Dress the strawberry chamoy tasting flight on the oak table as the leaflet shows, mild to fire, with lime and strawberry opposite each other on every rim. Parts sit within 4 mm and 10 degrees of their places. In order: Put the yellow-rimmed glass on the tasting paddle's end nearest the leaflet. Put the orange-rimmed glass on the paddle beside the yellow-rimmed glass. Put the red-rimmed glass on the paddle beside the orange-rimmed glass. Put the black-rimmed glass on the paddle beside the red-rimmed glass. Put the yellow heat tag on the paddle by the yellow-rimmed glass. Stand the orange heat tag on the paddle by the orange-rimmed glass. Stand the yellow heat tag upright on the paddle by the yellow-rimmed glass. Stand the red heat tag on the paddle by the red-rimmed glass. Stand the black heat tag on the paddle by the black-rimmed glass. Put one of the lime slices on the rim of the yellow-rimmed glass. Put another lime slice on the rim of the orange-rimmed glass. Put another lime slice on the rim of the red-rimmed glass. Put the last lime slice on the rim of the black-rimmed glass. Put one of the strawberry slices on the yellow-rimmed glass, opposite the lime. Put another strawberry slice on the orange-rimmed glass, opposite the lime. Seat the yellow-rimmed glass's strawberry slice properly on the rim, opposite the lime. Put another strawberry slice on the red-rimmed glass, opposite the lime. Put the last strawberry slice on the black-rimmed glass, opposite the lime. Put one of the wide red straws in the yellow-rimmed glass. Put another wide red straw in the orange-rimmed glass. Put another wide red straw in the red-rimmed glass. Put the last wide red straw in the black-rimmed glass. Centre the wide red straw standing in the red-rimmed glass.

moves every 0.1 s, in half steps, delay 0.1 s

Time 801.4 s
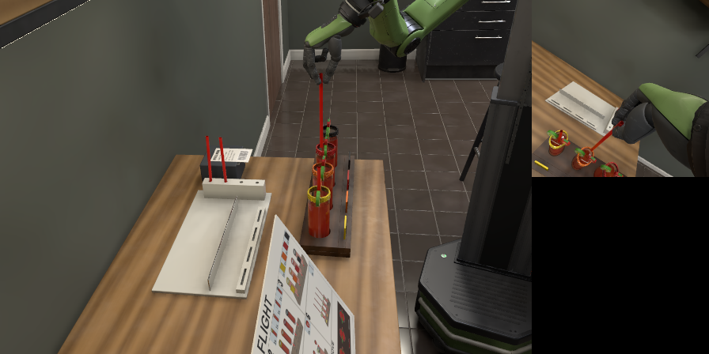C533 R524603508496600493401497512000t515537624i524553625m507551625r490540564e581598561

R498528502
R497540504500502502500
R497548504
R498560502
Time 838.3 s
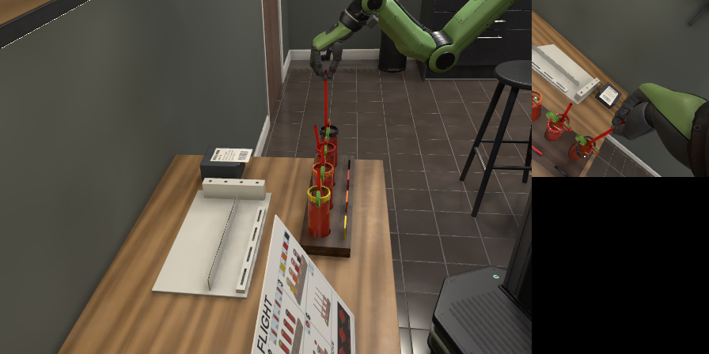C533 R533624559500600505400500504000t516540625i524553626m506556626r490540564e612617577

R509576498
R510572497500496503500
R510566497500496503500
R508558497500496500500
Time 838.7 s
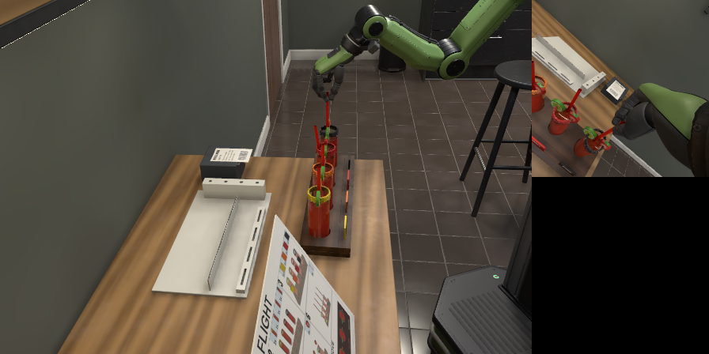C533 R535639559499600505400499502000t516540625i524553626m506556626r490540564e620623578

R503546498
R502526499500498500500
hold
hold
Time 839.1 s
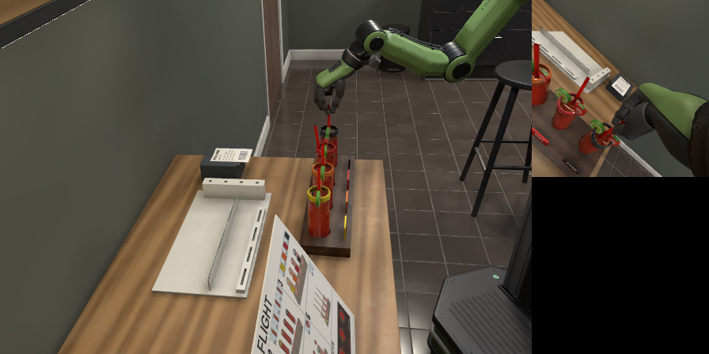C533 R536647559500600505400500500000t516540625i524553626m506556626r490540564e625626579

hold
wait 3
R497498500
hold
R500500500
